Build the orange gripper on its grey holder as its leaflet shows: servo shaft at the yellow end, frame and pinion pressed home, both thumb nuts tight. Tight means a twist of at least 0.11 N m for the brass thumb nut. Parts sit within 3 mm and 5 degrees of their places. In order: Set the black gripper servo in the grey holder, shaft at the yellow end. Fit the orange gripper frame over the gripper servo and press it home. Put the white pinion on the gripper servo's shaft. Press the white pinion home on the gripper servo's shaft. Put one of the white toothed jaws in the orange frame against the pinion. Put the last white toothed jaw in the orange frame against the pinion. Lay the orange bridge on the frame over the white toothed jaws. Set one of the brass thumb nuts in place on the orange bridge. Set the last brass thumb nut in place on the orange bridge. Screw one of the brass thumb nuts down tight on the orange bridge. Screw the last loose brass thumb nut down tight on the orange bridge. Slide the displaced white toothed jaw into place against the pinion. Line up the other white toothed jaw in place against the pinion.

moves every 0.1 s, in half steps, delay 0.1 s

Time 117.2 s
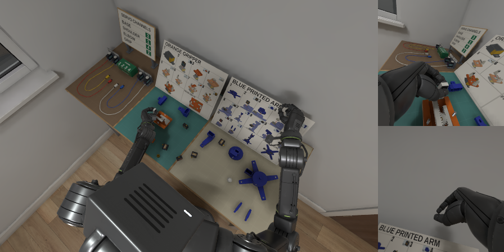C564 R581663346488554584555433551000t513531604i513547605m505537562r492533555l482533550e572698235 L444734387548555568582500442006t512470604i520453606m505452606r492464547l482465543e414711274

L499510496
hold
hold
L499500498
hold
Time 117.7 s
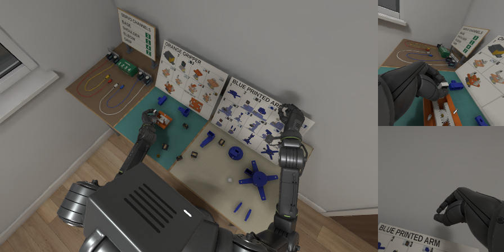C564 R581663346488554584555433551000t513531604i513547605m505537562r492533555l482533550e572698235 L445737387548553570583499444006t512470604i520453606m505452606r492464547l482465543e413711274

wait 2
L499500498
L499500498501502502500
L497504495503502503500
L497506495504500501500
L497508495
L497506497500500500500
L497506497497500503500
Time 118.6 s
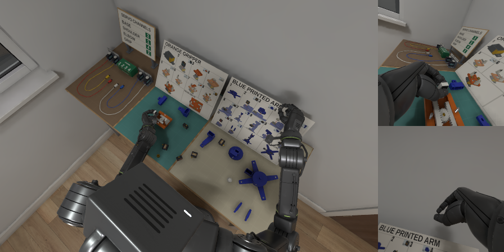C564 R581663346488554584555433551000t513531604i513547605m505537562r492533555l482533550e572698235 L444738386548552570582501443006t512470604i520453606m505452606r492464547l482465543e413712273

L498506499494500505500
L500506500494500507500
L501506502494500507500
L500506500494500505500
L500504500
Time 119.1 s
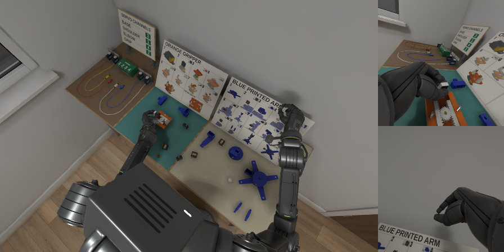C564 R581663346488554584555433551000t513531604i513547605m505537562r492533555l482533550e572698235 L444739386546556569582501443006t512470604i520453606m505452606r492464547l482465543e414711274

hold
hold
Lt501489497m500506497
hold
hold
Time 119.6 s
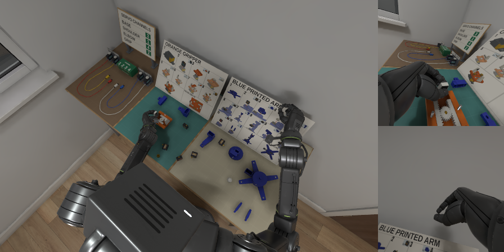C564 R581663346488554584555433551000t513531604i513547605m505537562r492533555l482533550e572698235 L444740386546557568582501443006t512471604i520453606m505452606r492464547l482465543e414711274

Lt501494498i499504499m500503499
Lt500499500i500499500m499500500
Lt500501500m500499500
Lt500501500i500498500m500498500
Lt500502500i500498500m500498500
Lt500503500i500497500m500497500
Lt500507500i500492500m500492500r500502502l500500501
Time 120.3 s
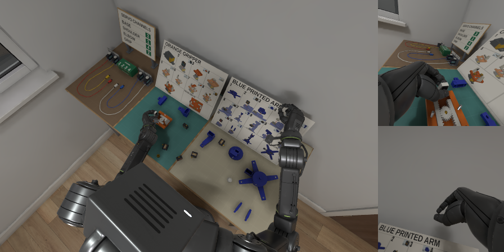C564 R581664346488554584555433551000t513531604i513547605m505537562r492533555l482533550e572698235 L444740386546557568582501443011t512473605i520450606m505450606r492464547l482465543e414711274

Lt501505500r500502503l501502503
Lr500502506l500502504
Ll500501502
Ll500500501
Lr500500502l500500501
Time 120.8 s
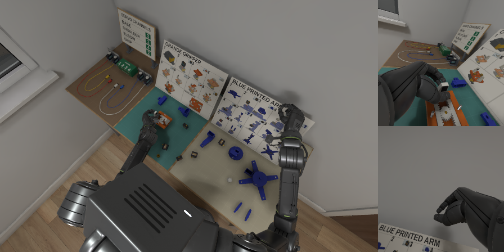C564 R581663346488554584555433551000t513531604i513547605m505537562r492533555l482533550e572698235 L444740386546557568582501443024t513479605i520443606m505442606r492466553l482467547e414711274

Lr500500502
Ll500500501
Ll501500501
Ll501500501
Ll500500501
Ll500500502
hold
L499488498
L499472498
L500450500501502504500
L503432505502506515500
